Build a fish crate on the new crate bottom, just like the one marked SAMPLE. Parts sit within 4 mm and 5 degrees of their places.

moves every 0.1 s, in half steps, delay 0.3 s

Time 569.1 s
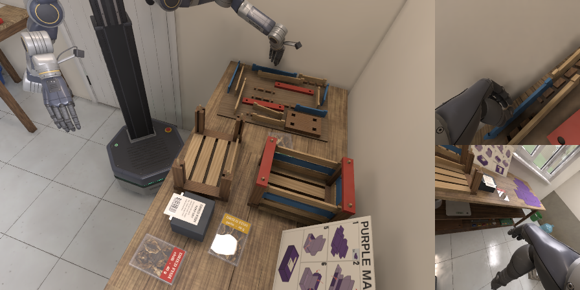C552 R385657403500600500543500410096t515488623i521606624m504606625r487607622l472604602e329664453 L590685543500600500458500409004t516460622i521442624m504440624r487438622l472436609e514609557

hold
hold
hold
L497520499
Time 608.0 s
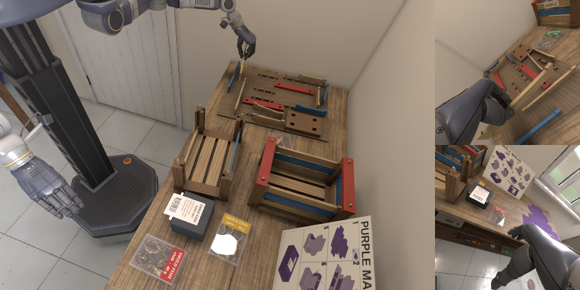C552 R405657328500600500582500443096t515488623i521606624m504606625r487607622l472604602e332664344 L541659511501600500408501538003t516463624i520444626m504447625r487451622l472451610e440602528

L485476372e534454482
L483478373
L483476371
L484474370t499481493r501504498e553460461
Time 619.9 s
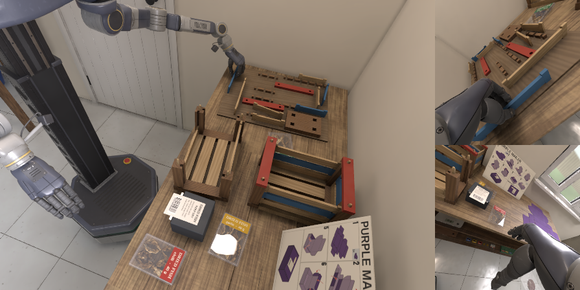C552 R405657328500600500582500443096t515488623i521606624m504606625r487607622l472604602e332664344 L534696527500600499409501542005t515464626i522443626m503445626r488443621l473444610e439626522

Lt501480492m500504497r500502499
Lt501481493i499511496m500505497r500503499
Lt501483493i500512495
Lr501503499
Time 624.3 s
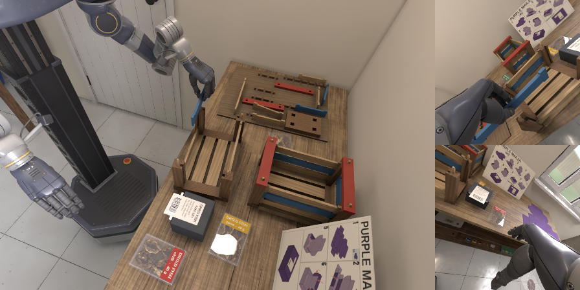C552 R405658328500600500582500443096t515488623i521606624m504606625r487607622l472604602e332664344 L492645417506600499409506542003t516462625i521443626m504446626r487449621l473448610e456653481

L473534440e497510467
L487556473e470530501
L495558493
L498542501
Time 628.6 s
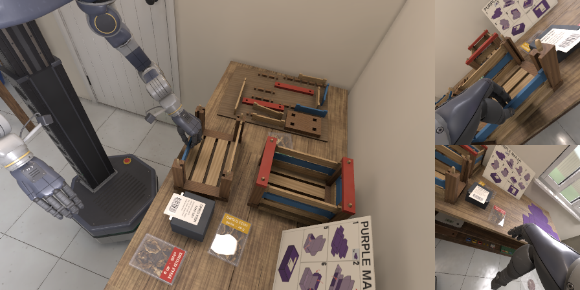C552 R405658328500600500582500443096t515488623i521606624m504606625r487607622l472604602e332664344 L484682396501600498409502542003t515462625i521443626m503446625r488449621l473448610e438665476

Lt500504500i500496500m500495500r500495500l500495500
Lt500504500i500495500m500494500r500492500l500490500
Li500499500m500496500r500492500
hold
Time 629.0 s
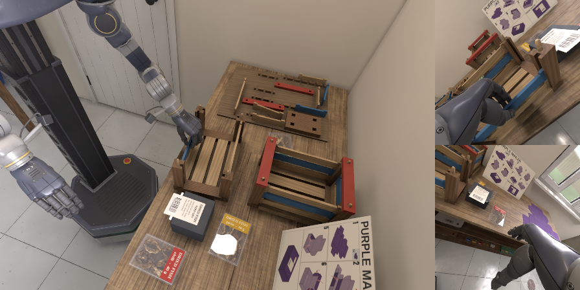C552 R405658328500600500582500443096t515488623i521606624m504606625r487607622l472604602e332664344 L484682396501600498409502542011t515466625i521439626m503442625r487445622l473444610e438665476

hold
hold
Lm501500500
hold
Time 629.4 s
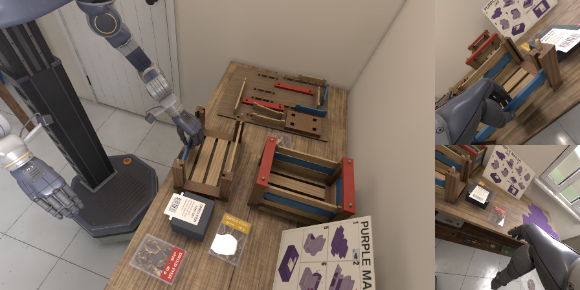C552 R405658328500600500582500443096t515488623i521606624m504606625r487607622l472604602e332664344 L484682396501600498409502542016t515469625i521438626m504438625r487437622l473436610e438665476

hold
L499472503t500499500
L499440503
L498420501e568470486
L501414502e575462483
L508412514e568460486
L517416532498500501500t499501500e551464499
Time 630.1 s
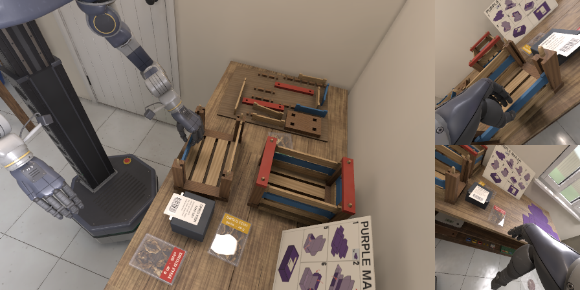C552 R405658328500600500582500443096t515488623i521606624m504606625r487607622l472604602e332664344 L484674396501600498409502542015t516468625i521438626m504438625r487437622l473436610e446662474

L535442566494500502500e511484532
L554470597493500503500
L563488613493500503500
L565496614493500503500i500499500l500499500
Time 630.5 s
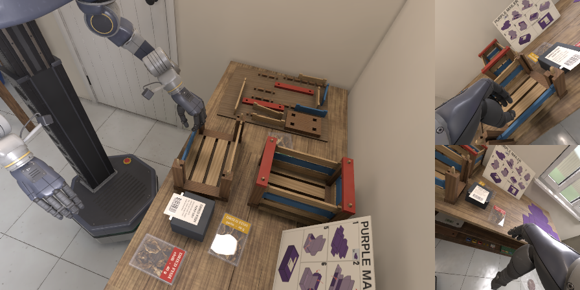C552 R405658327500600500582500443096t515488623i521606624m504606625r487607622l472604602e332664344 L487656401501600497409502542015t515468625i521438626m504438625r487437622l473436610e456655476

L565500614493500503500e457504548
L565500614493498503500m500499500r500499500e469496545
L565500614492498501500e479490539
L565500614492500501500t500501500e490486534
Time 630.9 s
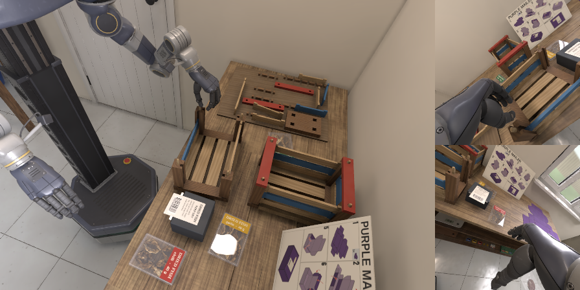C552 R405657328500600500582500443096t515488623i521606624m504606625r487607622l472604602e332664344 L501653425498600491409502542016t515469625i521438626m504438625r487437622l473435610e445657488

L565500614493500503500e501480534
L565498612493500503500e509472533
L565498612494498500500e515468533
L563500613494498500500i500499500r500499500l500499500e519464531
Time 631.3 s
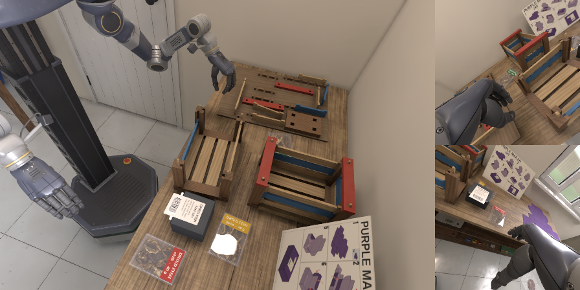C552 R405658328500600500582500443096t515488623i521606624m504606625r487607622l472604602e332664344 L516653450496599485409503541017t515469625i521437626m504437625r487436622l472435610e443654496

L561506609492500501500e524460527
L558516602492498501500
L546540583
L532560558498500501500
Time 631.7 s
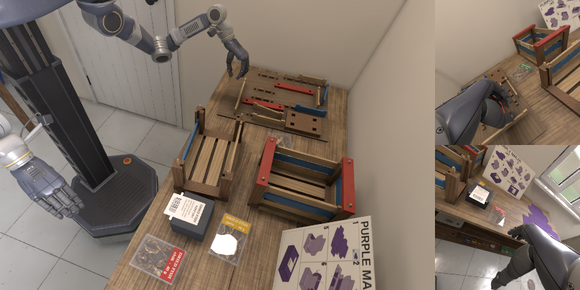C552 R405657328500600500582500443096t515488623i521606624m504606625r487607622l472604602e332664344 L531654474494598479409504541018t515470625i521437626m504437625r487436622l472434610e447646503

L517570532
L506572515
L500570504
L497566499
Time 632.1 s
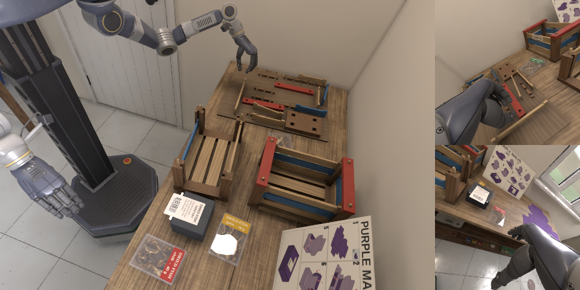C552 R405657328500600500582500443096t515488623i521606624m504606625r487607622l472604602e332664344 L540664490493597475409504541018t515470625i521436626m504437625r487436622l472434610e450643503

L497560499
L497552499e491512495
L497528499
L497508499
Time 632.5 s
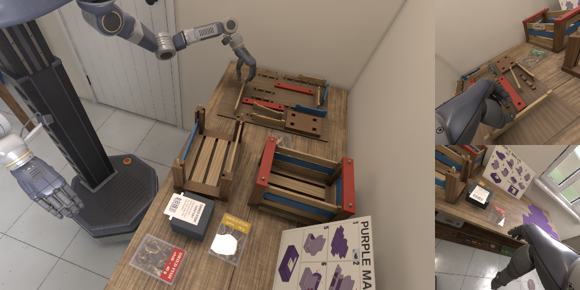C552 R405657328500600500582500443096t515488623i521606624m504606625r487607622l472604602e332664344 L541679491493597475409504541018t515470625i521436626m504437625r487436622l472434610e448647500

hold
hold
hold
hold
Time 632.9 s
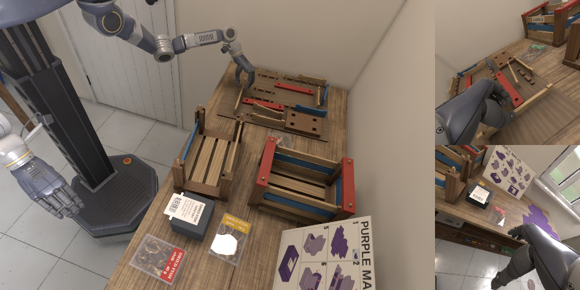C552 R405657328500600500582500443096t515488623i521606624m504606625r487607622l472604602e332664344 L541685491493597475409504541018t515470625i521436626m504437625r487436622l472434610e448648500

hold
L497496497
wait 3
L497520499
L497540499
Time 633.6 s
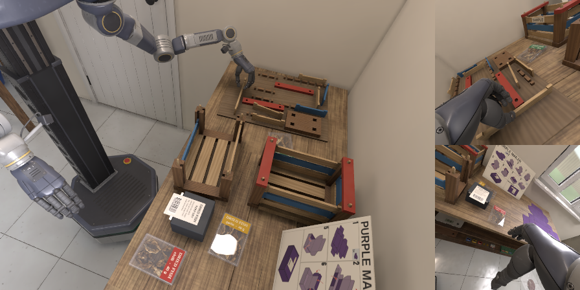C552 R405657328500600500582500443096t515488623i521606624m504606625r487607622l472604602e332664344 L541685491493597476409504540018t515470625i521436626m504437625r487436622l472434610e447648500

L499548498497500499500
L499542498t500494500i500505500m500504500r500504500l500505500
L497526499t500493500i500506500m500505500r500505500l500506500
L498508501i500506500m500505500r500505500l500506500
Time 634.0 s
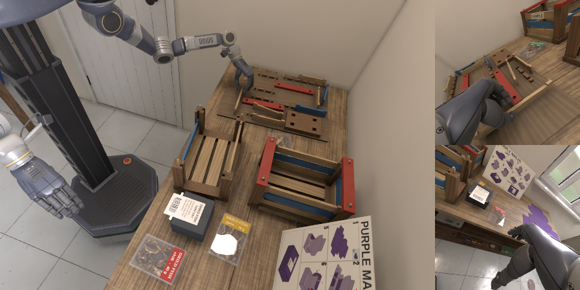C552 R405657328500600500582500443096t515488623i521606624m504606625r487607622l472604602e332664344 L541692491494597475409505540018t515470625i521436626m504437625r487435622l472434610e447650498

Lt500494500i500507500m500505500r500505500l500506500
Lt500499500i500503500m500505500r500505500l500506500
Lt500499499i499501499m500505500r500505500l500506499
Lm500505500r500506500
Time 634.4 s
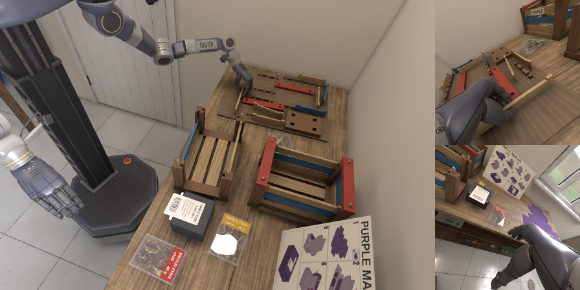C552 R405657328500600500582500443096t515488623i521606624m504606625r487607622l472604602e332664344 L541696491494596474409505540007t515464625i522442626m504442625r487441622l472441610e447650497

Lt501490497i499506498m500500499r500507500l500504500
Lt501483496i500509498m500501499
L497494499t502478493i500512497m500503498
L495472498t502479493i499513496m500505498r501504498
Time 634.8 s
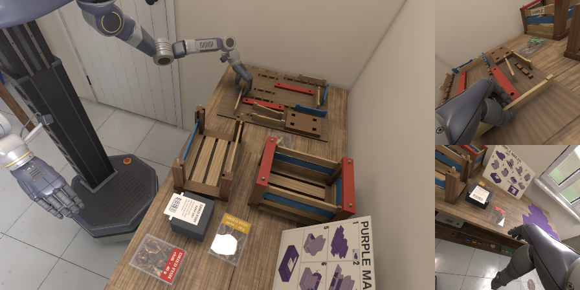C552 R405657328500600500582500443096t515488623i521606624m504606625r487607622l472604602e332664344 L541696491494596474409505540005t515465625i521443625m504446626r487448622l472447609e447650497

L493446494m500505497r501505498
L485428480
L474424461
L459434435501498502500t501479492m500503498r501502499e471520497
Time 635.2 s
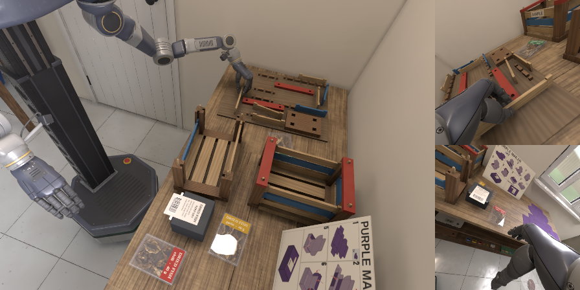C552 R405657328500600500582500443096t515488623i521606624m504606625r487607622l472604602e332664344 L541690490494597475409505540003t515462625i521443627m504446625r487450622l472449610e447650498

L446444414e465528488
L440450404e467530477
L439452402e474528474
L440454399498500501500e481524475
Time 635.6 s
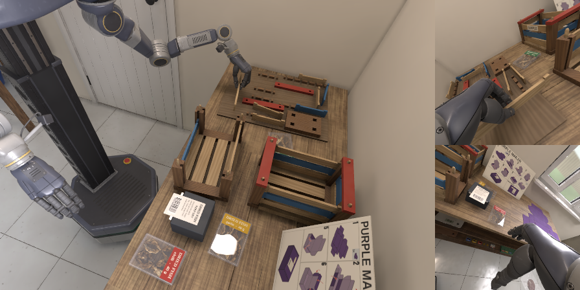C552 R405657328500600500582500443096t515488623i521606624m504606625r487607622l472604602e332664344 L532676477494597475408504539003t516462625i520443627m504446625r488450622l472449610e441654497

L440454399t500480493i500514495
L439454402
L439454402
L439454402498500501500
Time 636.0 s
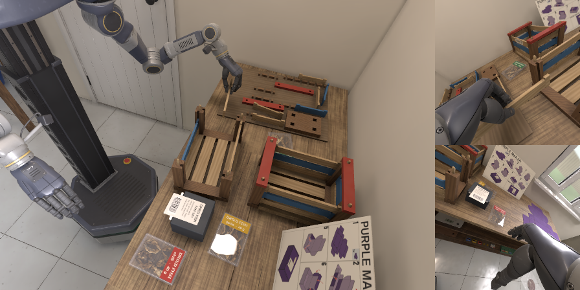C552 R405658328500600500582500443096t515488623i521606624m504606625r487607622l472604602e332664344 L519665455494597475408505539003t516462625i520443627m504446625r488450622l472449610e436660491

L440454404e523496487
L440454404499498503500e535488490
L440452404m501502499e550482484
L441454401e559478476
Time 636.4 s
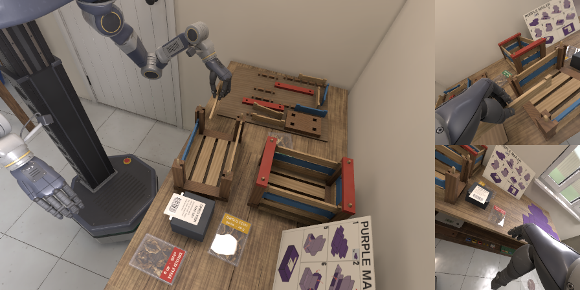C552 R405658328500600500582500443096t515488623i521606624m504606625r487607622l472604602e332664344 L506656434494596474408505539003t516463625i521444627m504446625r488450622l472449610e438661486

L441456403e569472468
L441466407e565474459
L447484416e549482455
L463518441e505504470
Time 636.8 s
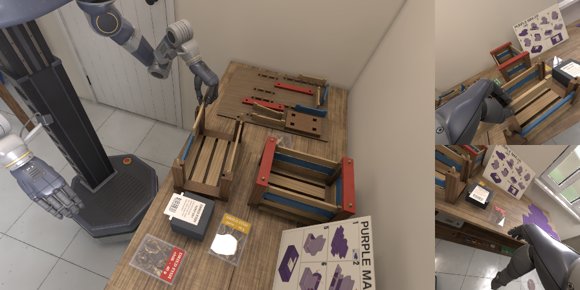C552 R405658328500600500582500443096t515488623i521606624m504606625r487607622l472604602e332664344 L493646412494596474408504538003t516462625i521444627m505446625r488449622l472449610e450657481

L481546473e464528491
L493552492498498501500e448536504
L498546501e450530505
L498526501
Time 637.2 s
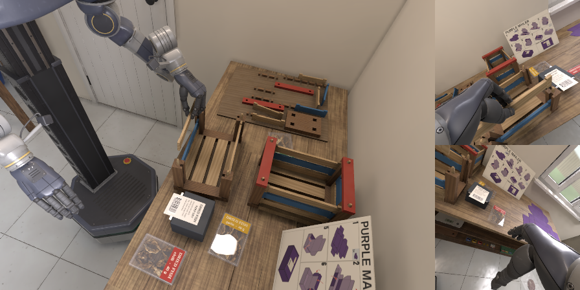C552 R405658327500600500582500443096t515488623i521606624m504606625r487607622l472604602e332664344 L485649399493596474407504538003t516462625i521444627m505446625r488449622l472449610e453657475

L498508501t499480492i499515494m500502500r500504498
hold
hold
hold
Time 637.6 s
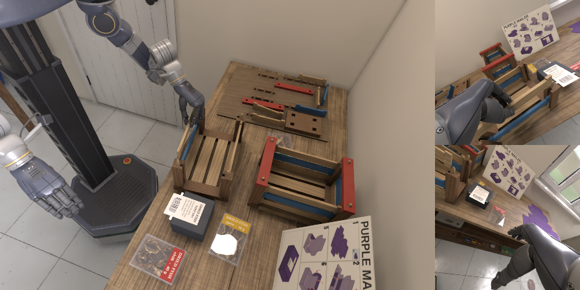C552 R405658328500600500582500443096t515488623i521606624m504606625r487607622l472604602e332664344 L485655398493596474407504537003t515462625i521444627m505445625r487449622l472449610e446661476

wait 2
L499500503
hold
L499500503
hold
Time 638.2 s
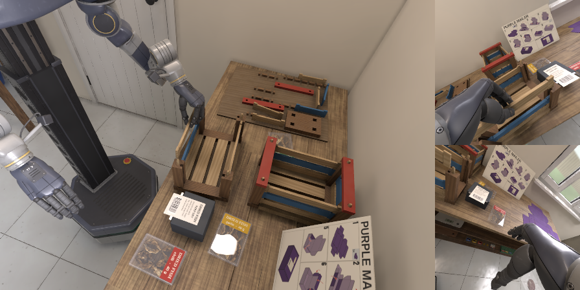C552 R405658328500600500582500443096t515488623i521606624m504606625r487607622l472604602e332664344 L485655398493596474407504537003t515463625i522444626m505446625r487449622l472449610e446661476

hold
L499514503497500497500
L498526505495500493500
L497520503496500495500
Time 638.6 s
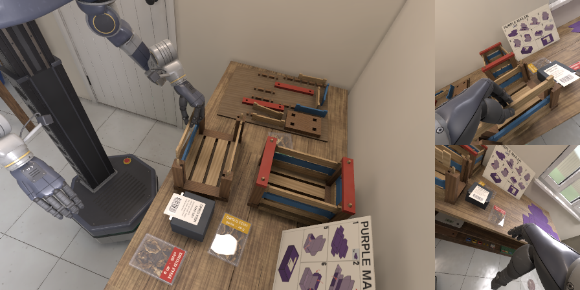C552 R405658328500600500582500443096t515488623i521606624m504606625r487607622l472604602e332664344 L485655399493596474407504537003t515463625i522444626m505446625r487449622l472449610e445661476

L498510501
L501510502
L498510501
L498510501
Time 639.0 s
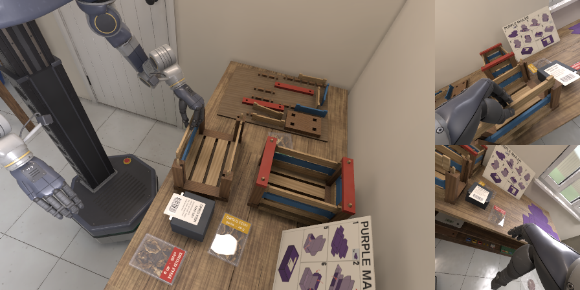C552 R405657328500600500582500443096t515488623i521606624m504606625r487607622l472604602e332664344 L485660399496596471407507537003t515463625i522444626m505446625r487449622l472449610e437665476

L499508503
L499506503
hold
Lm500501500r502505498
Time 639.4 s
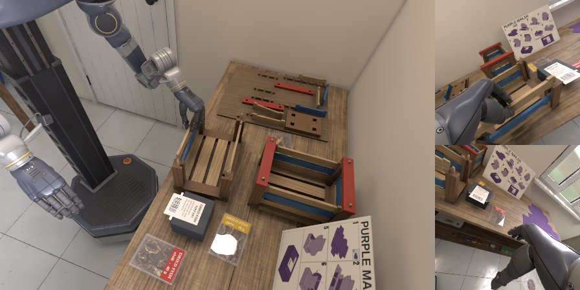C552 R405658328500600500582500443096t515488623i521606624m504606625r487607622l472604602e332664344 L485662399496596471407507537003t515463625i522444626m505446625r487449622l472449610e434667475

L498498501
hold
hold
L498520501
L498538501
